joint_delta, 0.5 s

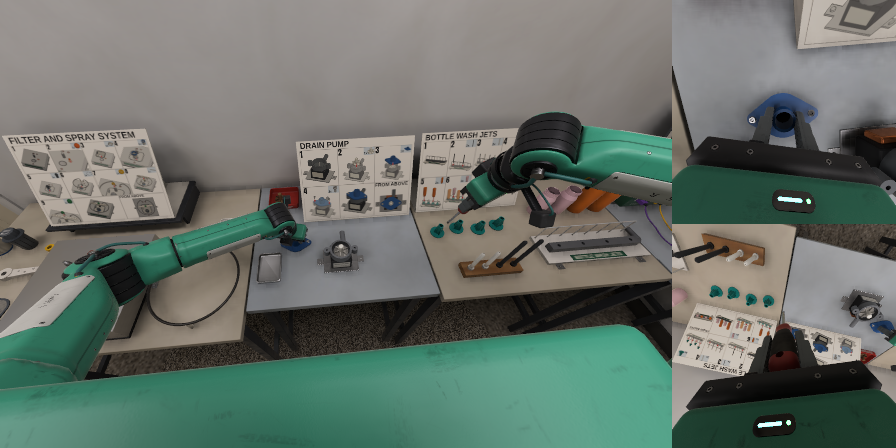R joints 108 76 -106 135 -106 81 -141, 466 -347 1216, 34 -8 -94, -33 92 -20, 33. L joints 54 27 -84 85 -136 65 49, 624 92 892, 30 -9 -95, -27 -96 0, 30. Torso joints 839. Base. Head -5 53. Camera 130 -9 1622, 60 -6 -80, -9 -100 0

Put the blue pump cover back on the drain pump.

R500501500501500500500467 L527506514558516559521490 B500500500 E499499
